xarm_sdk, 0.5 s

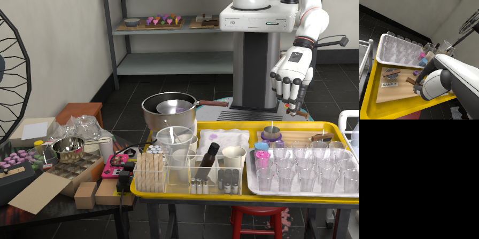R 582 235 111, 3 1 -100, 94 -34 2, 0, tips 21 52 175, 23 82 177, 9 64 89, -14 61 79, -31 60 72. Base. Camera 1780 274 661, -84 -31 -44, -32 95 -5
arm.set_servo_cartesian([582.2, 235.2, 111.3, 178.6, -0.9, 70.2])
arm.set_gripper_position(0)
arm.move_thumb(21.1, 51.8, 175.4)
arm.move_index(22.7, 81.6, 177.2)
arm.move_middle(9.2, 63.8, 88.8)
arm.move_ring(-14.2, 61.2, 79.4)
arm.move_little(-31.3, 59.8, 72.3)
base.move(0.0, 0.0, 0.0)

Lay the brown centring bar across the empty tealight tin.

arm.set_servo_cartesian([592.0, 206.8, 110.4, 178.3, -0.3, 50.0])
arm.set_gripper_position(4)
arm.move_thumb(21.9, 57.9, 173.7)
arm.move_index(23.6, 74.8, 175.1)
arm.move_middle(9.1, 63.0, 89.4)
arm.move_ring(-14.4, 61.6, 79.1)
arm.move_little(-30.2, 58.9, 72.7)
base.move(0.0, -0.1, 0.0)
